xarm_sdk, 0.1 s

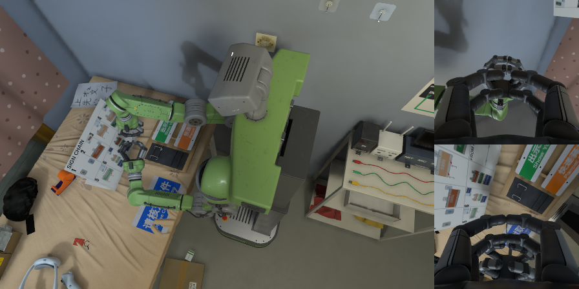R 603 10 329, 12 6 -99, -88 -45 -14, 0, tips 18 -7 130, 18 6 130, -18 7 130, -18 -7 130. L 580 54 343, 42 -86 28, 90 43 0, 11, tips 18 13 130, 18 -13 131, -18 -13 131, -18 13 131. Base. Camera -38 409 1416, 20 -38 -90, -94 -32 -7
right.set_servo_cartesian([602.5, 9.9, 329.2, -172.2, -0.3, -63.1])
right.set_gripper_position(0)
right.move_thumb(18.4, -7.2, 129.8)
right.move_index(18.4, 6.1, 129.6)
right.move_middle(-18.4, 6.7, 129.8)
right.move_ring(-18.4, -6.7, 129.8)
left.set_servo_cartesian([580.0, 53.8, 343.0, -0.2, 73.5, -64.4])
left.set_gripper_position(71)
left.move_thumb(18.4, 13.4, 130.4)
left.move_index(18.4, -13.1, 130.6)
left.move_middle(-18.4, -13.1, 130.6)
left.move_ring(-18.4, 12.8, 130.8)
base.move(0.0, 0.0, 0.0)

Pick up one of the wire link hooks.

right.set_servo_cartesian([602.4, 10.0, 329.3, -172.2, -0.3, -63.1])
right.move_thumb(18.4, -6.2, 129.4)
right.move_index(18.4, 4.3, 128.6)
right.move_middle(-18.4, 5.1, 129.1)
right.move_ring(-18.4, -5.1, 129.1)
left.set_servo_cartesian([582.2, 48.5, 345.2, -0.7, 73.5, -64.8])
left.set_gripper_position(69)
left.move_index(18.4, -13.0, 130.9)
left.move_middle(-18.4, -13.0, 130.9)
left.move_ring(-18.4, 13.0, 130.9)
base.move(0.0, 0.1, 0.0)
